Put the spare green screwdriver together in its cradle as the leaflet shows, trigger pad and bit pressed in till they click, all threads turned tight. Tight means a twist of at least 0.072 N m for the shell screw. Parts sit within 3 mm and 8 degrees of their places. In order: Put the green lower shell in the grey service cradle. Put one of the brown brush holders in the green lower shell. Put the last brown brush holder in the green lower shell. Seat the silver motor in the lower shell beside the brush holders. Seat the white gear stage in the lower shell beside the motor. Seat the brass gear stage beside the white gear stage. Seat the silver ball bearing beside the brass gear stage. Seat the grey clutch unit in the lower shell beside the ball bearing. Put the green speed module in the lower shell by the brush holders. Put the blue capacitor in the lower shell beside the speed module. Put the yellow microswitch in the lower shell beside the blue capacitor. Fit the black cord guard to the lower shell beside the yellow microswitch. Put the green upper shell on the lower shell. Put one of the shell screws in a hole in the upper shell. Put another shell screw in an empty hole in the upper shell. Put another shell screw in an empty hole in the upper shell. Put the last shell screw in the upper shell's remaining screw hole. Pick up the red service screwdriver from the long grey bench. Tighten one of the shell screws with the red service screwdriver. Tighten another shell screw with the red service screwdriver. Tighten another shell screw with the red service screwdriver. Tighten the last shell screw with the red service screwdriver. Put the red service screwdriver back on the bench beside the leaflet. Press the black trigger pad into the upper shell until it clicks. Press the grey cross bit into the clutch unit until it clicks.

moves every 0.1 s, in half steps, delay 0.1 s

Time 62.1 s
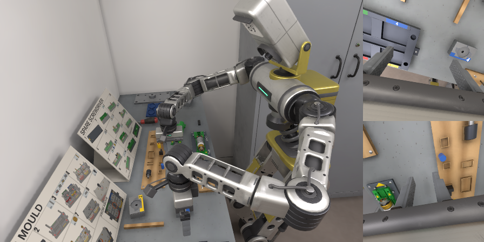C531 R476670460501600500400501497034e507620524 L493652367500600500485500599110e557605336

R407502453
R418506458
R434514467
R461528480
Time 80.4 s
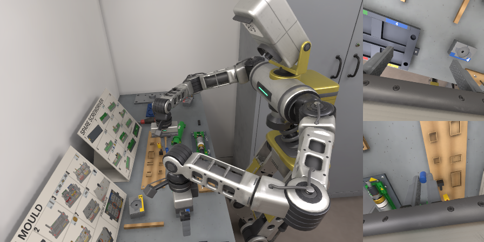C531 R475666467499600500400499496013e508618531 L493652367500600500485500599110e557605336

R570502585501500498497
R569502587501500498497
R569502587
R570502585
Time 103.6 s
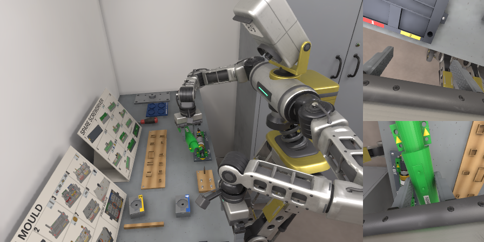C531 R500658470500600500406500467041e512617543 L526653357500600500485500599110e591599326

R523488432500482500500
R516492453500488500500
R507496475
hold
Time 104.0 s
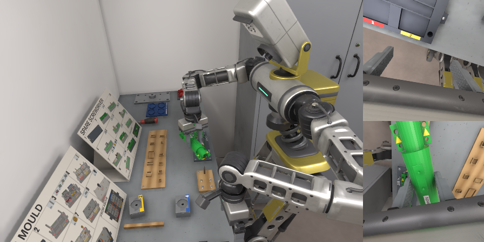C531 R504656457500600500410500456041e506613529 L526653357500600500485500599110e591599326

R500500500
hold
B500500499
B500500491
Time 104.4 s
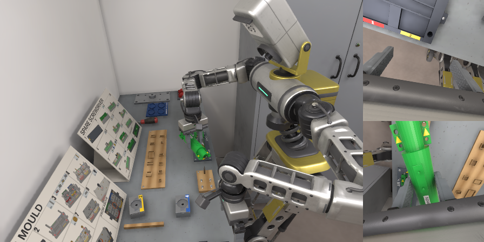C531 R504656457500600500410500456041e506614528 L525653358500600500485500599110e591599326

B500500477
R499500502 L499500502 B500500461
B500500447
R501500503 L499500502 B500500436
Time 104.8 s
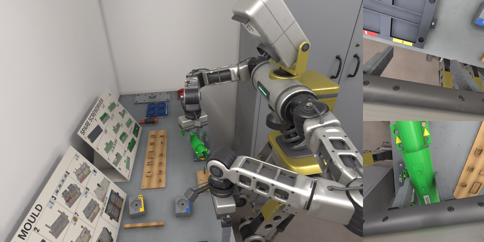C531 R504656465500600500407500464041e511614533 L517653364500600500494500600110e582599327

L499500502 B500500431
B500500430
B500500434
B500500442
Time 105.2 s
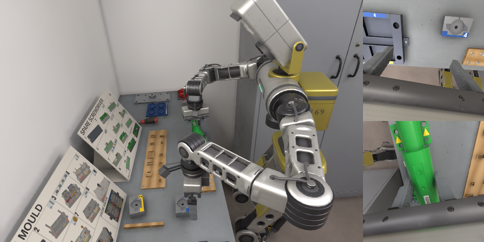C531 R508656483500600500401500483041e527614549 L500653382500600500514500599110e557599333

B500500454
B500500469
B500500485
R499500497 L502500496
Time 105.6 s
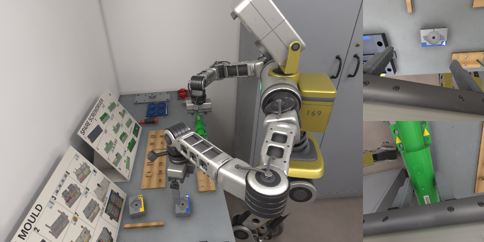C531 R512656494500600500400500496041e541614558 L491653395500600500526500597110e539599340

hold
hold
hold
R495508511
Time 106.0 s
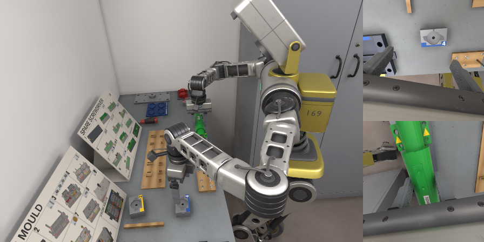C531 R511656494500600500400500496041e542614558 L492653394500600500526500597110e539599340

R488518523
R481528538
R476536549
R476540549
